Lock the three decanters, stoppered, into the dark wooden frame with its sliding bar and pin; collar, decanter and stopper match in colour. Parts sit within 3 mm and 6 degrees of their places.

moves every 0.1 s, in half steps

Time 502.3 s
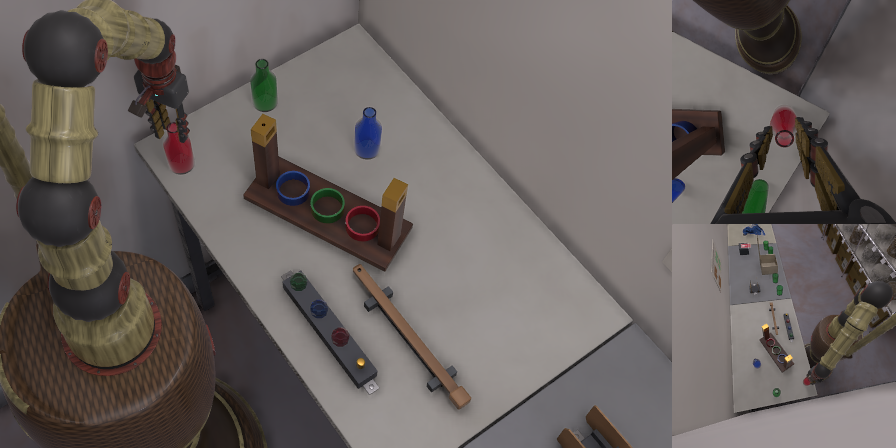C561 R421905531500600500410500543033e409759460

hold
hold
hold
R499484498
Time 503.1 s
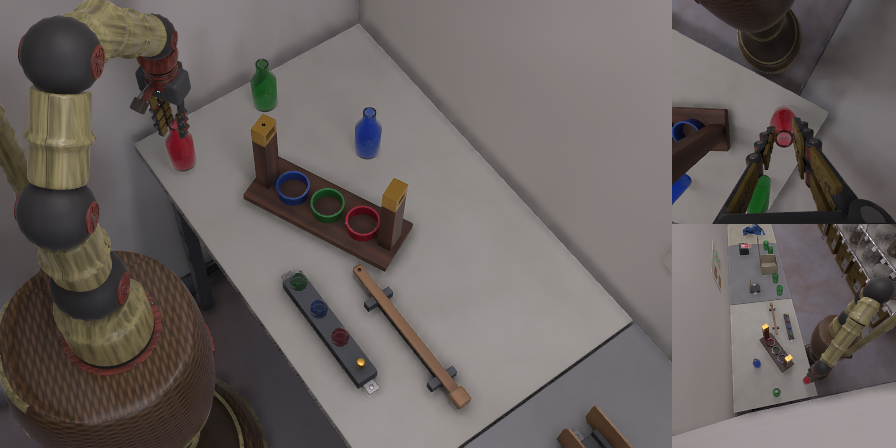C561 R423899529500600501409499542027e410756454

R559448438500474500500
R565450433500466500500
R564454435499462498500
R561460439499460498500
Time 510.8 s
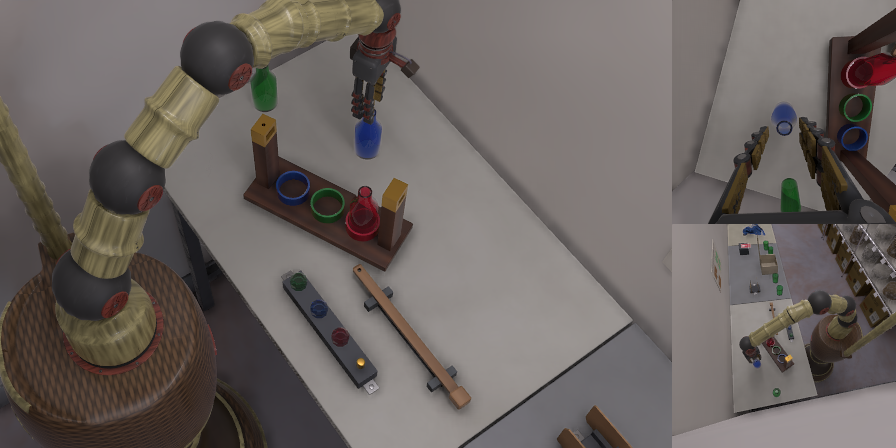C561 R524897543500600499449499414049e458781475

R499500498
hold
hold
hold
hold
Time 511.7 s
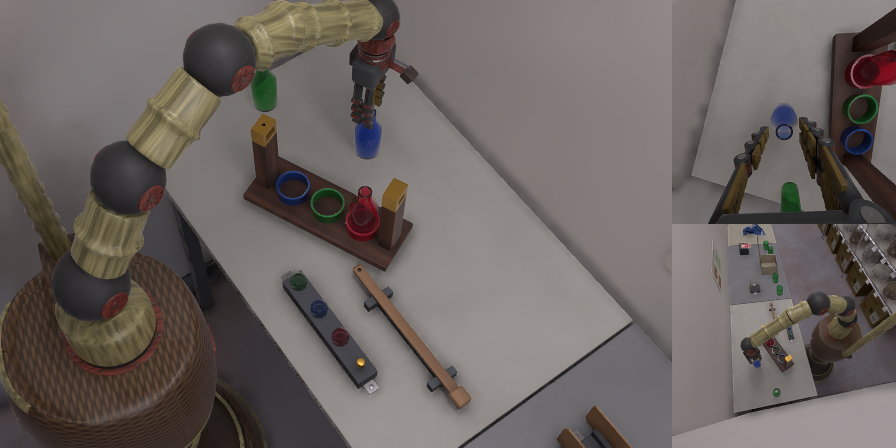C561 R523901543500600500449500414049e459782475

R499532498
R499520498
R499506498
hold
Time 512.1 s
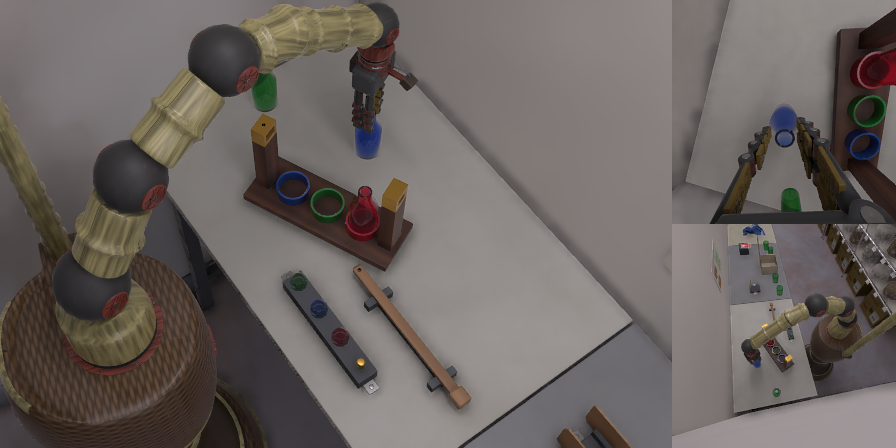C561 R524906543500600500449500414037e460785477

hold
hold
hold
hold
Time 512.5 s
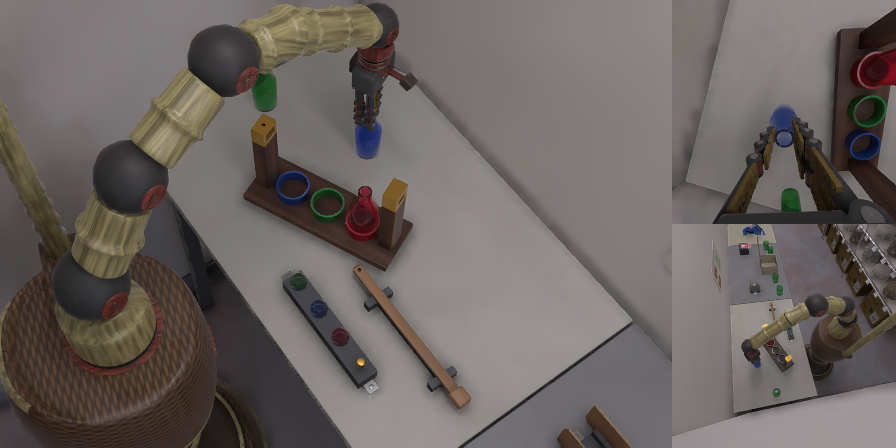C561 R524906543500600500449500414027e460785477

hold
R499484498
R495472494
R481456488
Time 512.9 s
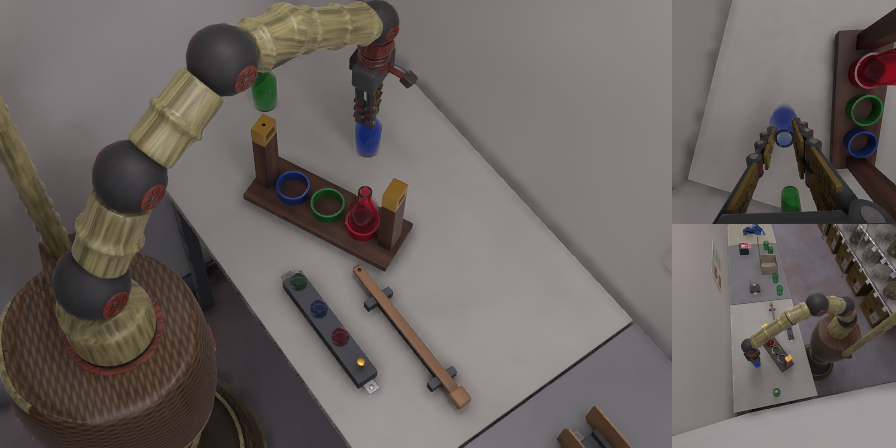C561 R523903543500600500449500414026e459784476

R461448476
R436438461
R419436448
R413446440499498502500
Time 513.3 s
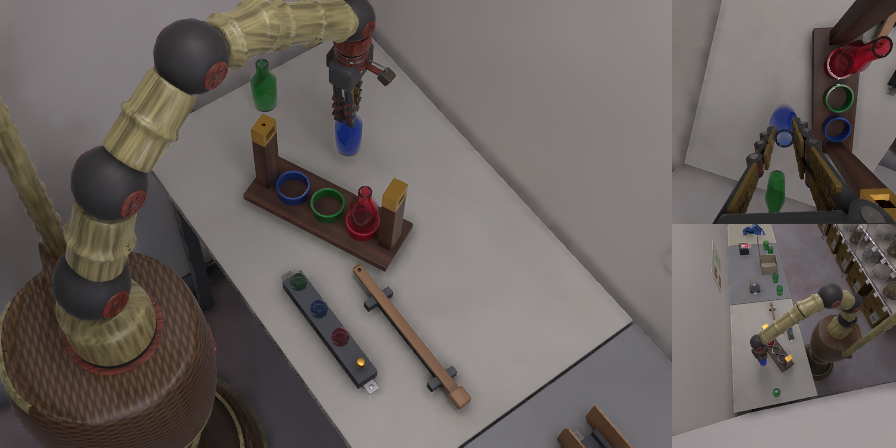C561 R510893535501600501449501414026e449772468

R415458434
R415474428
R413486421497500503500
R416494422
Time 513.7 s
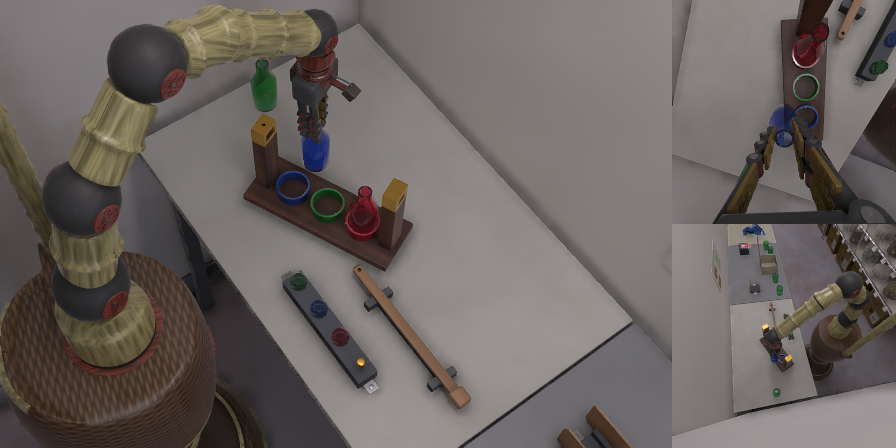C561 R493888521500600500450500414026e437762456

R425500428
R446506449
R468514468
R487514488
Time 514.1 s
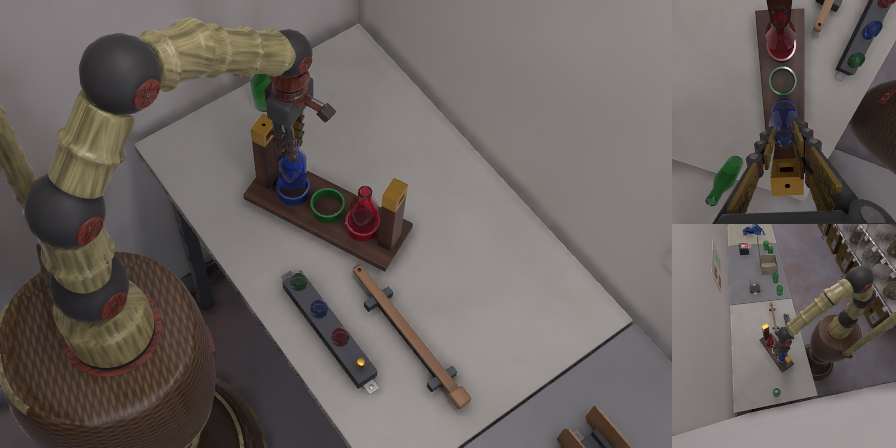C561 R483891512499600500450499414026e430758449

R497508495
R499500498
hold
hold
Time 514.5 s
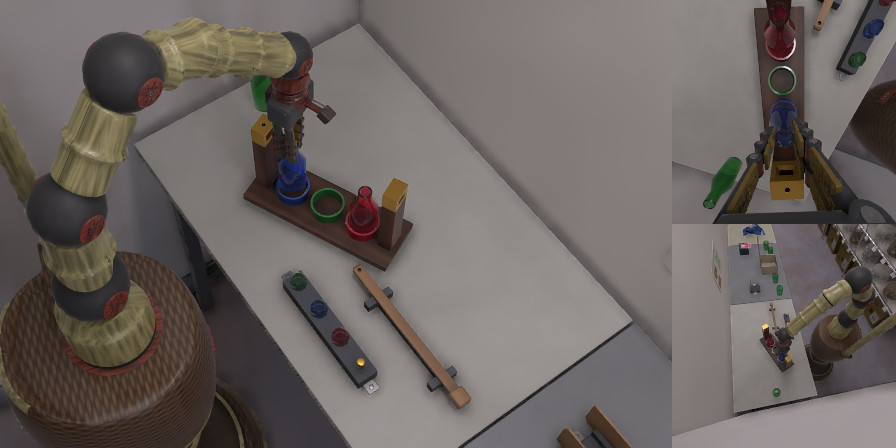C561 R483892512499600499450499414026e430758449

hold
R499504498501500498500
R499512498
R497518497
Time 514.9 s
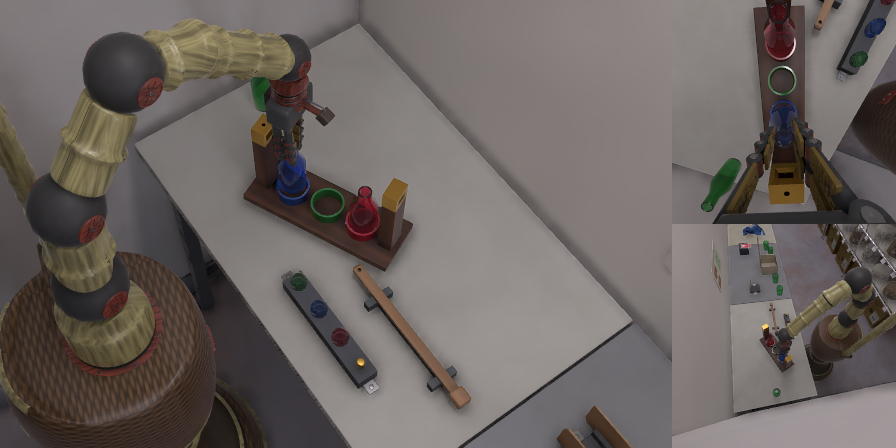C561 R483894512500600499450499414026e430758450

R499520498
R499526498
R499530498
R499524498
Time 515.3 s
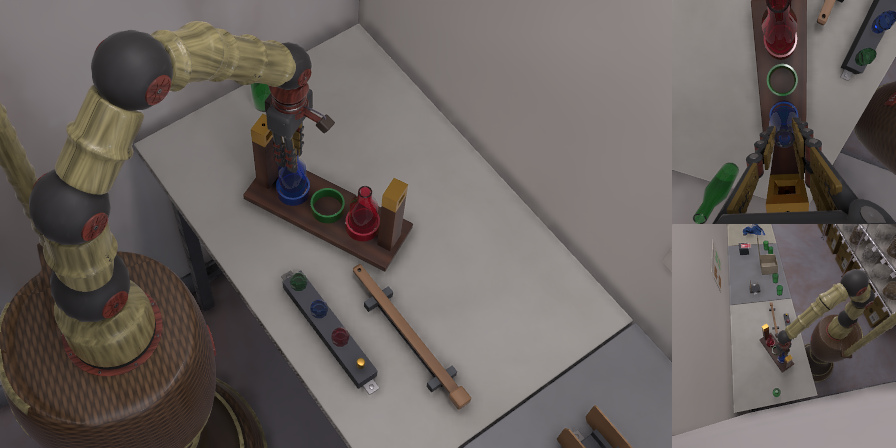C561 R483900512500600499450499414026e432760452

R497514497
R499504496
R499500496
hold
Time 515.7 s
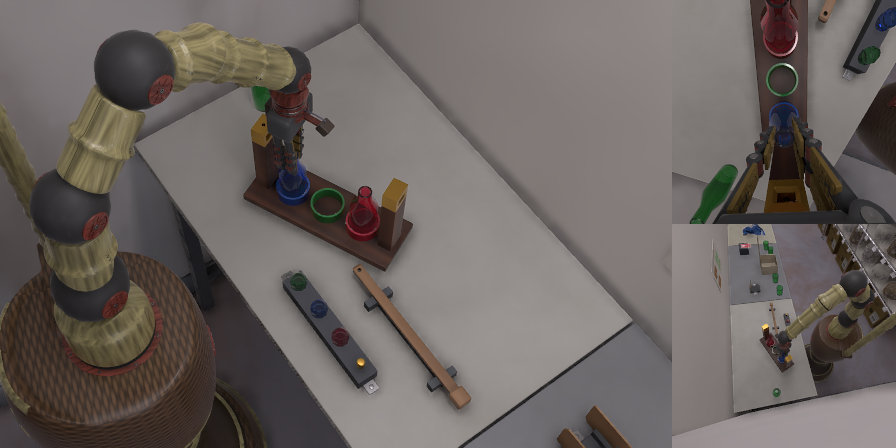C561 R483901512500600500450500414026e433761453

hold
R499500498500500500512
hold
hold
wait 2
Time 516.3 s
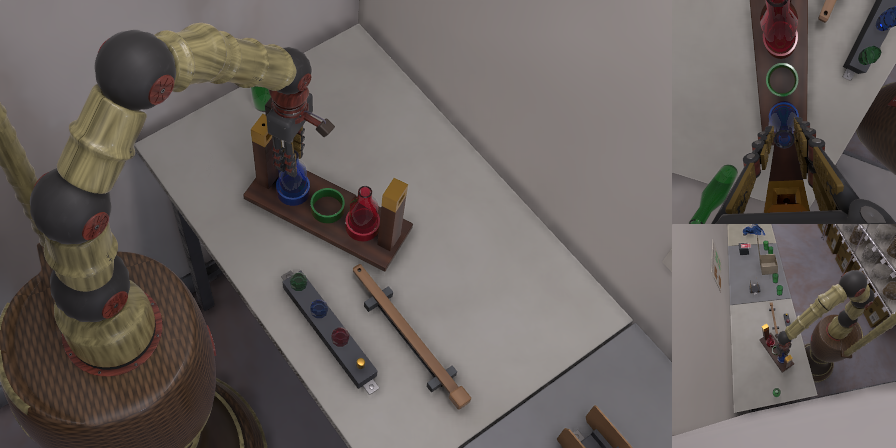C561 R483902512500600500450500414036e433761453

hold
R497490497
R497472497
R500450500500500500511
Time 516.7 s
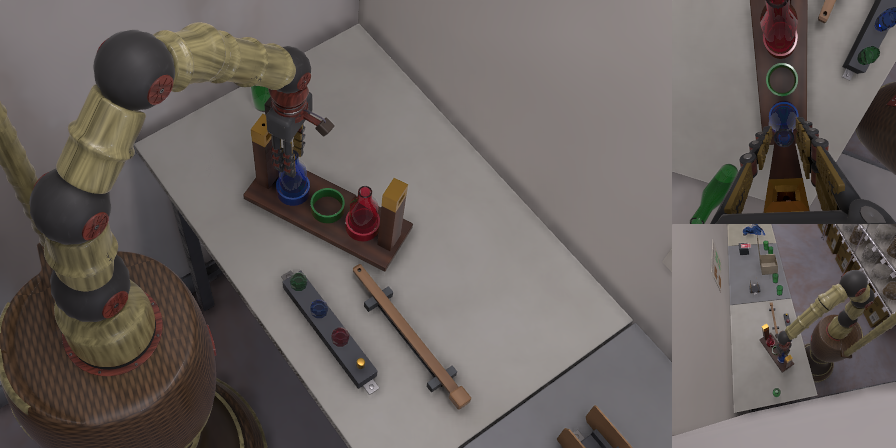C561 R483900512500600500450500414038e433760453

R513430512
R525422528
R540426549
R543436568
